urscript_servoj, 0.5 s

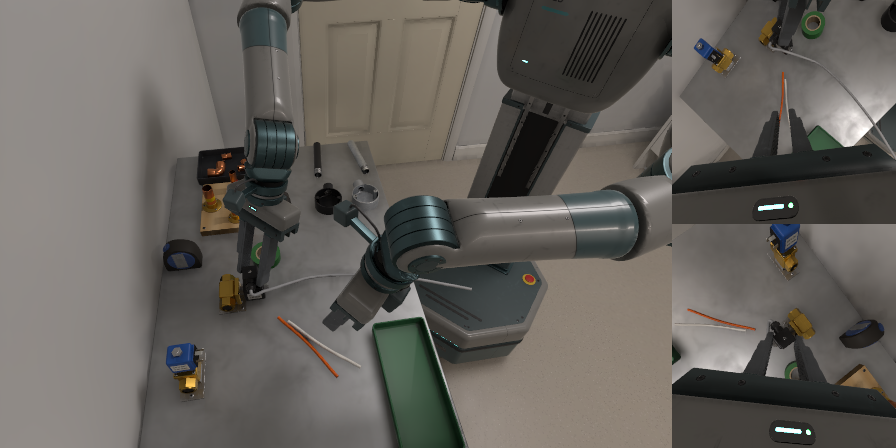R joints 98 36 -119 83 -97 53 -128, 776 -284 78, 35 0 -94, -1 -100 0, 38. L joints 84 3 -83 52 -91 72 -40, 781 -88 133, 12 -34 -93, -99 -7 -10, 18. Torso joints 751. Camera 1035 84 725, -53 -37 -77, -59 81 1
servoj([1.7113, 0.6349, -2.0794, 1.4472, -1.7005, 0.9226, -2.2328]) # right
rq_move(178) # right
servoj([1.4620, 0.0528, -1.4416, 0.9060, -1.5917, 1.2608, -0.6977]) # left
rq_move(219) # left
set_torso([0.751])

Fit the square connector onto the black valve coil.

servoj([1.6941, 0.6246, -2.0950, 1.4296, -1.7046, 0.8994, -2.2336]) # right
rq_move(198) # right
servoj([1.4631, 0.0463, -1.4401, 0.8903, -1.5885, 1.2637, -0.7069]) # left
set_torso([0.749])
